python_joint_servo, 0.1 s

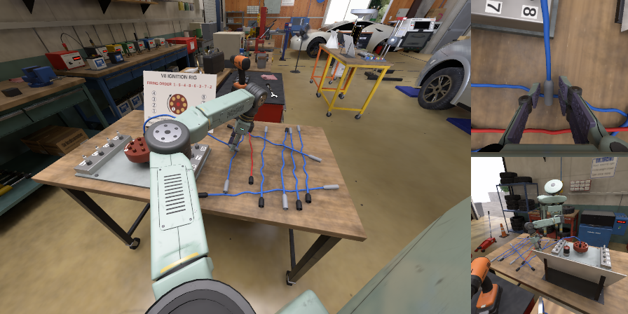R joints 3 104 94 71 91 104 -129, 757 -314 900, 18 28 -94, 85 -53 0, 33. Torso joints 614. Base. Head -29 41. Camera 230 -40 1352, 66 -36 -66, -48 -88 0
arm.servo_j([0.044, 1.815, 1.640, 1.234, 1.583, 1.807, -2.249])
arm.gripper.move(0.033)
torso.move(0.614)
base.move(0.000, 0.000, 0.000)
head.move(-0.499, 0.722)

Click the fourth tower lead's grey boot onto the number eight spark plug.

arm.gripper.move(0.000)
head.move(-0.498, 0.722)
